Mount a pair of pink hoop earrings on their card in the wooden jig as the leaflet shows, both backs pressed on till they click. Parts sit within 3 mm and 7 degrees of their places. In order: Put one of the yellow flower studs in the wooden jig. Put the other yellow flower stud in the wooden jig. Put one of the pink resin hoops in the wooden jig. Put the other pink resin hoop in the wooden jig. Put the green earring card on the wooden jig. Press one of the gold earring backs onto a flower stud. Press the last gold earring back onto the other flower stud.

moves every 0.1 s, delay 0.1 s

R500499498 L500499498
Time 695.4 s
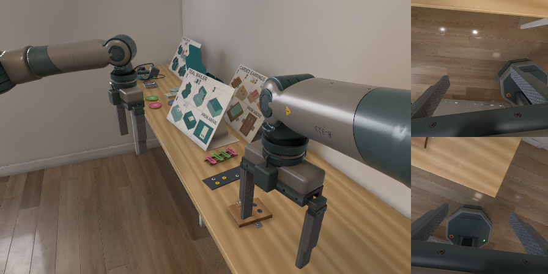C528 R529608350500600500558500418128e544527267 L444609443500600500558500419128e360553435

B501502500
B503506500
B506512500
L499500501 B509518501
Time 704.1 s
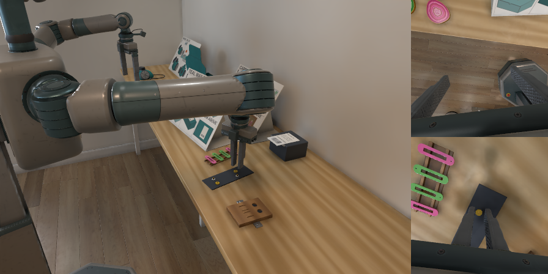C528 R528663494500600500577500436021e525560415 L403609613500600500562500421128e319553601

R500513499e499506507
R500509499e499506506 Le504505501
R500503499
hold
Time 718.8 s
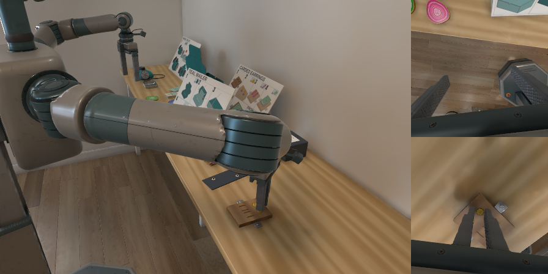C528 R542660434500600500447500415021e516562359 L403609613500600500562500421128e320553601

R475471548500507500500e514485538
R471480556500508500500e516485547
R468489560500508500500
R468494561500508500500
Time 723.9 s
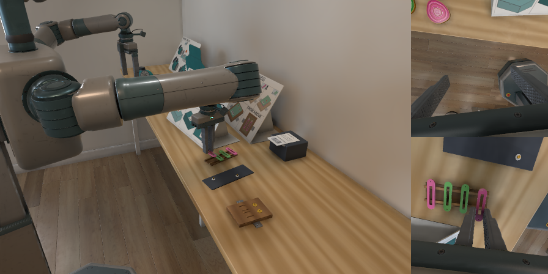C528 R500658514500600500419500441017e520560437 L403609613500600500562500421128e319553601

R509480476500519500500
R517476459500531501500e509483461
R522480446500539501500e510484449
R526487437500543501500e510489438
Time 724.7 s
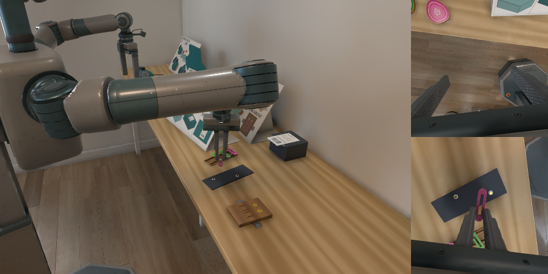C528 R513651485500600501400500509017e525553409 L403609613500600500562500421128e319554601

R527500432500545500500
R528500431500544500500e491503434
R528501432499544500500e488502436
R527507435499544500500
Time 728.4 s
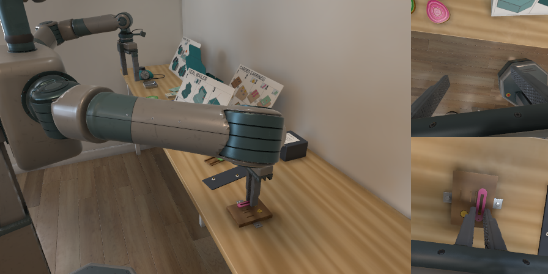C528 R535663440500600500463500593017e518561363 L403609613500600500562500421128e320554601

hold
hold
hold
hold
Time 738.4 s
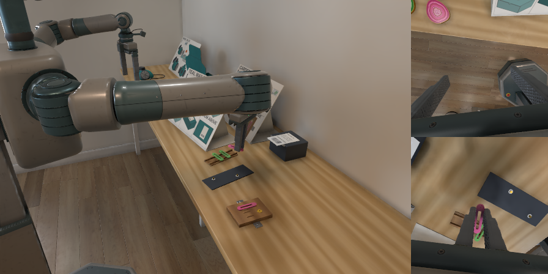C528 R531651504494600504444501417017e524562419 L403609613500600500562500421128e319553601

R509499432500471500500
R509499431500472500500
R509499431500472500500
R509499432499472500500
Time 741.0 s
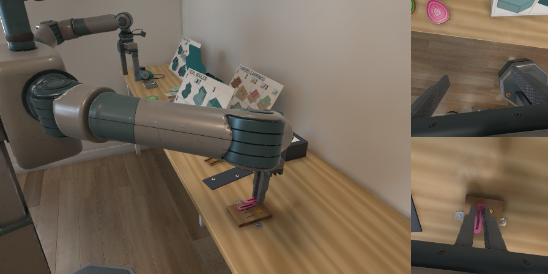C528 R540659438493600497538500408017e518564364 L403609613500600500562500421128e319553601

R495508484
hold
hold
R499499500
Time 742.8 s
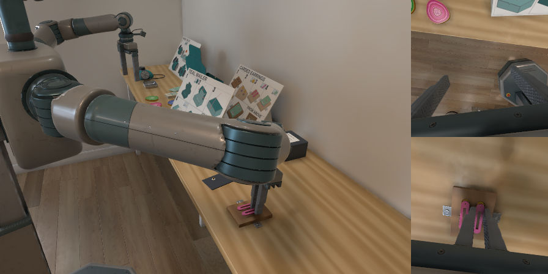C528 R538664432493600497539500408017e516566359 L403609613500600500562500421128e320553601

R499503499
hold
hold
hold
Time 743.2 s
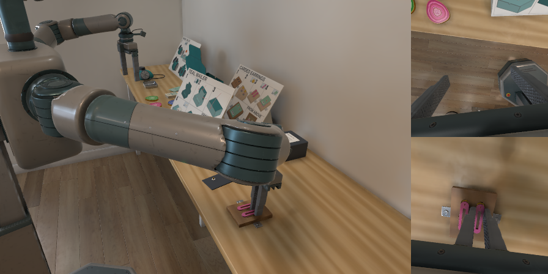C528 R538666432493600497539500408017e516567359 L403609613500600500562500421128e320553601

R499499499500499500510
R499499499500499500505
hold
hold
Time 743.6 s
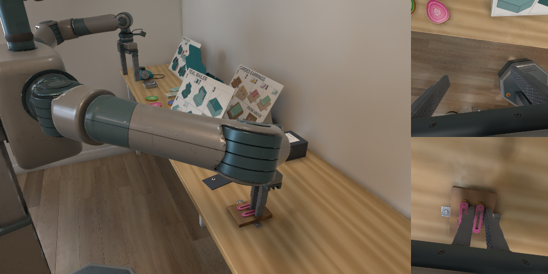C528 R538666432493600497539500408022e516567359 L403609613500600500562500421128e320553601

R500493501
R500482503500501500500
R500470511500502499500
R500461523500504499500
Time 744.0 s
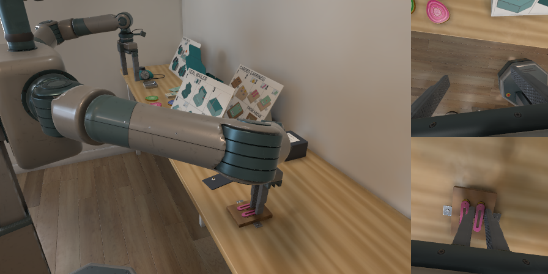C528 R538663432493600497539500408022e516566359 L403609613500600500562500421128e320553601

R500455535500506499500e510482524
R500451544501507499500e512478531
R499450547500508499500
R498449547500508499500
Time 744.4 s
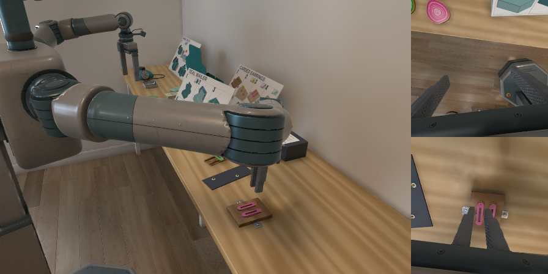C528 R538648444495600498533500406022e518561364 L403609613500600500562500421128e320553601

R498449547500508499500
R499449547501508498500
R499449547501508498500
R499449547501508499500e506474545
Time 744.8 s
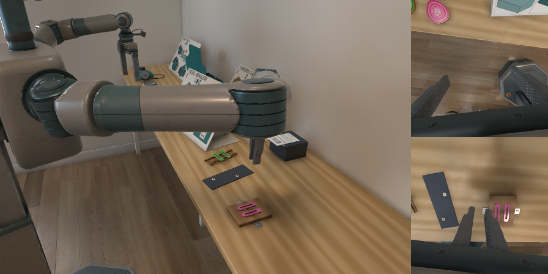C528 R538632460496600499524500403022e521554376 L403609613500600500562500421128e319553601

R499449548500508499500
R498449548500508499500
R498449548500508498500
R499448547501508498500
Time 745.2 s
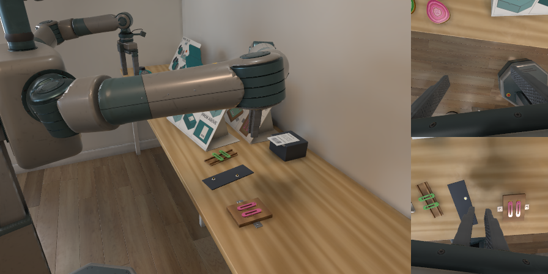C528 R538615475497600499515499401022e523545390 L403609613500600500562500421128e319553601

R499449546501508498500
R499448547501508499500
R498451545500508499500e491474552
R499454542500507499500e489475549
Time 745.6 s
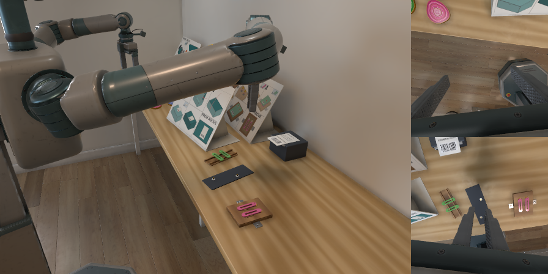C528 R538599491499600500506500400022e522537405 L403609613500600500562500421128e319553601

R499462535501506498500e489478540
R499471525
R499482515501503499500
hold
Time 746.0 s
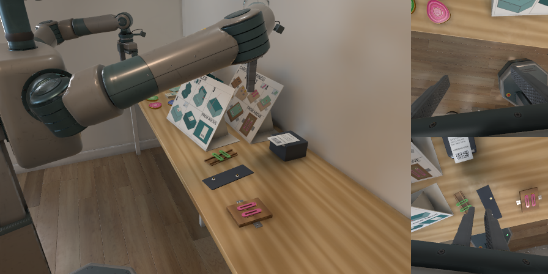C528 R537587503500600500499500400022e518529419 L403609614500600500562500421128e319553601

hold
hold
R500499499
hold
hold
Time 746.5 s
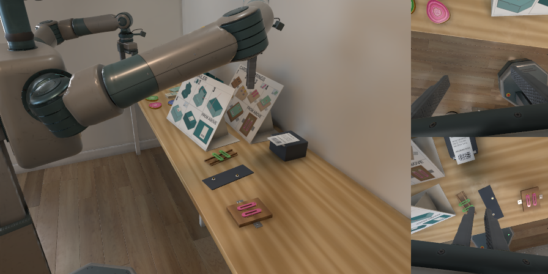C528 R537586504500600500498500400022e518528421 L403609613500600500562500421128e319553601

B503502503
B508504507
B514508513
B520511518
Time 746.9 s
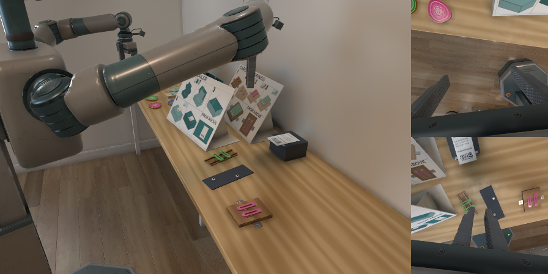C528 R537585506500600501499501400022e518528424 L402608614500600500562500422128e318553602

B525514524
B530517529
B535521533
B539523537
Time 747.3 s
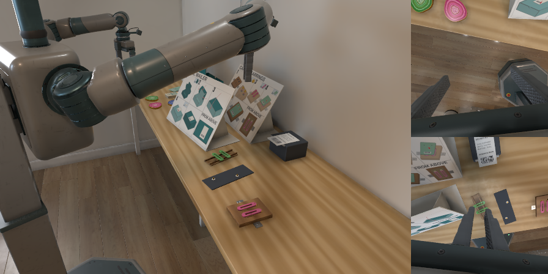C528 R537586529500600500506500400022e523528445 L395609628500600500568500426128e312553610

B543525542
B546528545
B550530548
B552531550
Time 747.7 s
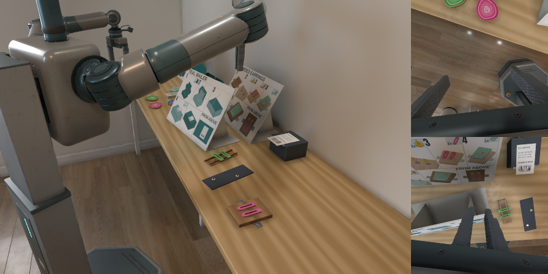C528 R532586568500600500518500402022e529528483 L379608649500600500576500435128e299553621

B553532552
B554534553
B555534554
B556534554
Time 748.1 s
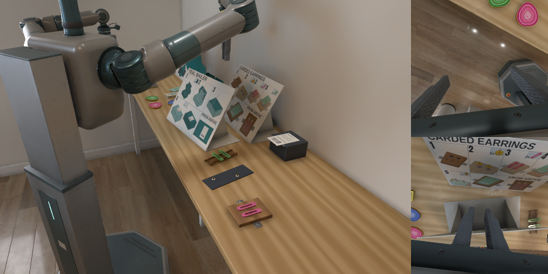C528 R519586617500600500533500405022e529528532 L356609673500600500585500447128e281553633

B555533553
B554532552
B552531550
B550530548
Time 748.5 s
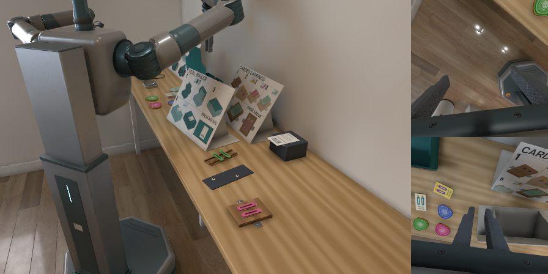C528 R498586664500600500547500412022e521528582 L328609695500600500592500461128e260553643

B547529546
B543526543
B539523538
B535521534
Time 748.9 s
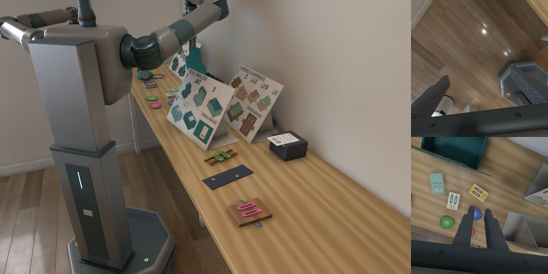C528 R474586702500600500559500419022e508528624 L301609709500600500597500474128e241553649

B531518530
B526515525
B521511519
B515508514
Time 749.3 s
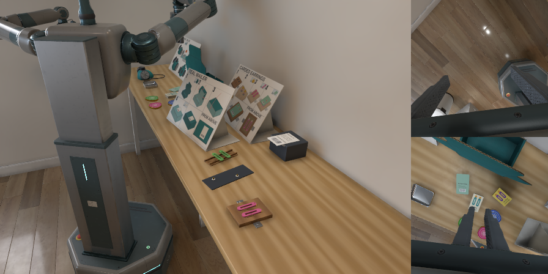C528 R456586725500600500566500425022e497528650 L283609716500600500599500483128e229553651

B509505509
hold
hold
hold
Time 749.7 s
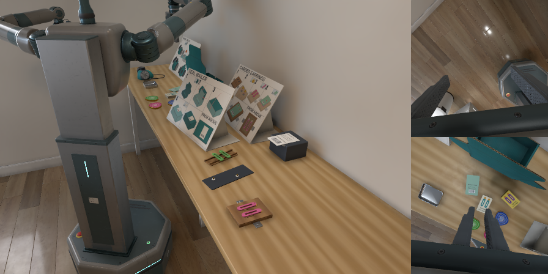C528 R449586732500600500568500427022e493528658 L277609719500600500599500486128e225553652

hold
hold
hold
hold
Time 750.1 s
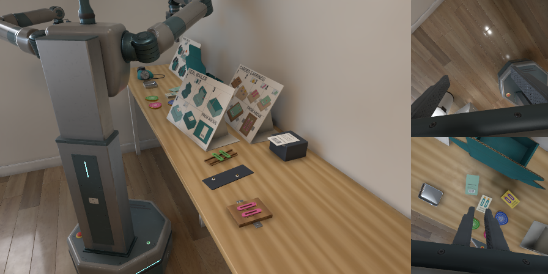C528 R450586732500600500568500427022e493528658 L277609718500600500599500486128e225553652

hold
hold
hold
hold
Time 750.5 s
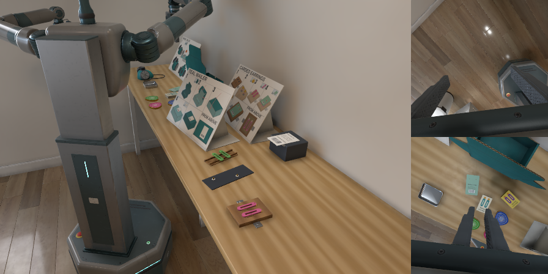C528 R450586732500600500568500427022e493528658 L277609718500600500599500486128e225553652

R501501499
R500511500
R500523502
R499540504
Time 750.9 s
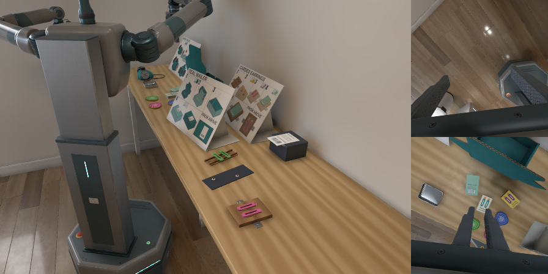C528 R450586732500600500568500427022e493528658 L277609718500600500599500486128e225553652

R498552507500499500500
R498560508
R497563509
R497564508e496533512
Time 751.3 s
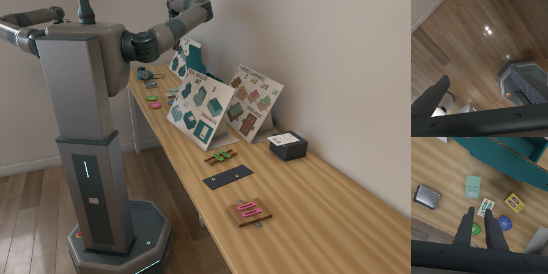C528 R449601734500600500568500427022e493536661 L277609718500600500599500486128e225553652

R497564507501499500509e495534512
R498564507e493533512
R498564508501499500533e491534512
R498565509
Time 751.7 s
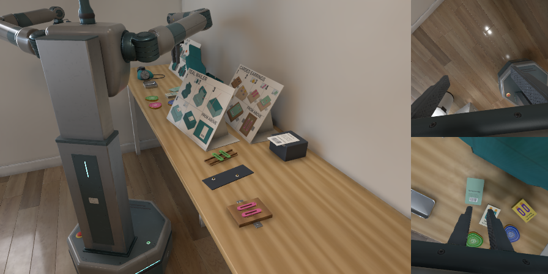C528 R448623738500600500569500428031e492547665 L277609718500600500599500486128e225553652

R497564509500499501517
R497561508
R498556507501499500500
R498544505
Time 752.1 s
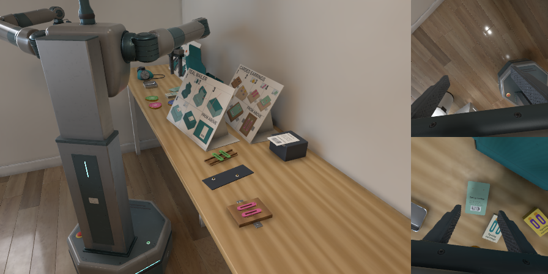C528 R447644741500600499570500428076e489558668 L277609718500600500599500486128e225553652

R499532503
R500517501
hold
hold
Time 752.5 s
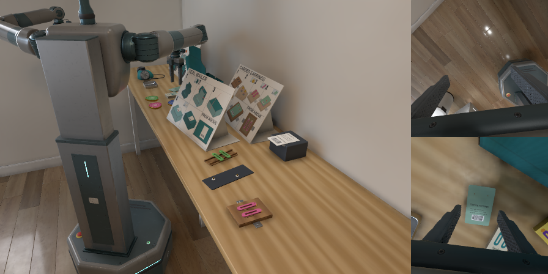C528 R446657743500600500570500429076e486566670 L277609718500600500599500486128e225553652

hold
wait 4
R502499498
hold
hold
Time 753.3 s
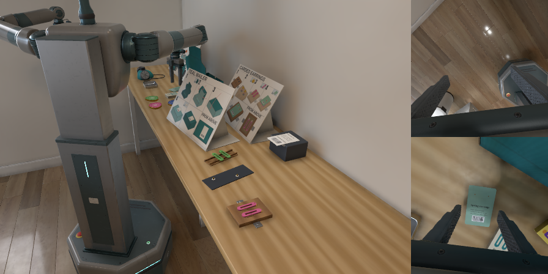C528 R446657743500600500570500429076e486566670 L277609718500600500599500486128e225553652

R501499499
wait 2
R500507499
R500515499
R500520499
